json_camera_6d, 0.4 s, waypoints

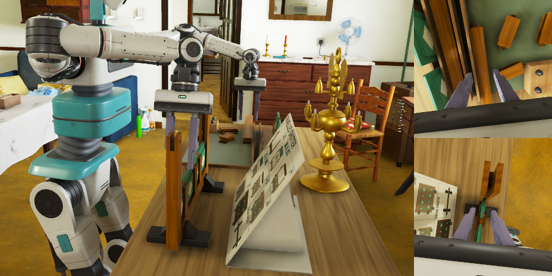R -63 59 1004, -7 100 0, -99 -7 13, 39. L 176 -89 1868, -2 96 28, -99 -5 9, 52. Base. Camera 546, 3 -96 -29
{"right": {"position": [-0.063, 0.059, 1.004], "rotation": [-0.131, -0.010, -0.991, -0.989, -0.069, 0.132], "gripper": 0.039}, "left": {"position": [0.176, -0.089, 1.868], "rotation": [-0.103, 0.281, -0.954, -0.994, -0.052, 0.092], "gripper": 0.052}, "base": [0.000, 0.000, 0.000]}

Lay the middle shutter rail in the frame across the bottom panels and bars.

{"right": {"position": [-0.063, 0.059, 1.004], "rotation": [-0.131, -0.011, -0.991, -0.989, -0.067, 0.132], "gripper": 0.039}, "left": {"position": [0.188, -0.127, 1.975], "rotation": [-0.103, 0.290, -0.951, -0.994, -0.055, 0.091], "gripper": 0.052}, "base": [0.000, 0.000, 0.000]}
